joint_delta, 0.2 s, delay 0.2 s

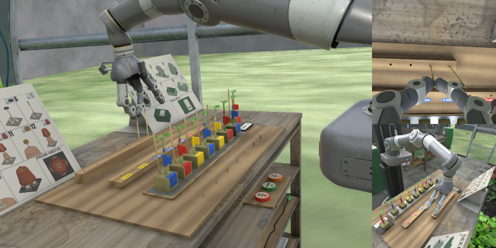R joints -10 67 -41 39 3 98 35, 808 -61 140, -2 -8 -100, 18 -98 7, 0, tips 0 -13 176, 30 111 168, 0 10 178, -30 110 168. Torso joints 813. Camera -17 679 381, 62 -74 -26, -78 -62 -8

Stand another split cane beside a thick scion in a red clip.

R503496499488490519495500t500504499i500495503m500494498r500495503
